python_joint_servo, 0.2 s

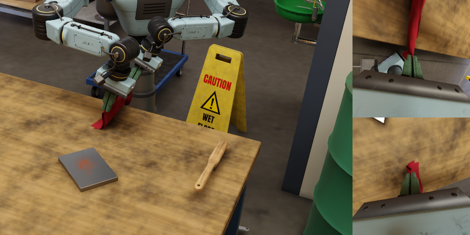R joints 84 41 -86 80 84 -104 83, 493 -307 82, -18 -18 -97, -68 -69 26, 2. L joints 80 0 -87 89 86 -67 46, 355 -177 81, -9 -42 -90, -65 -66 37, 3. Torso joints 296. Camera 1809 -737 885, -76 39 -51, 41 91 8
right.servo_j([1.466, 0.724, -1.502, 1.397, 1.462, -1.819, 1.444])
right.gripper.move(0.002)
left.servo_j([1.402, -0.005, -1.526, 1.553, 1.506, -1.177, 0.802])
left.gripper.move(0.003)
torso.move(0.296)

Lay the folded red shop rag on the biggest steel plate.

right.servo_j([1.440, 0.615, -1.528, 1.270, 1.432, -1.798, 1.430])
right.gripper.move(0.000)
left.servo_j([1.336, 0.073, -1.519, 1.524, 1.560, -1.122, 0.674])
left.gripper.move(0.002)
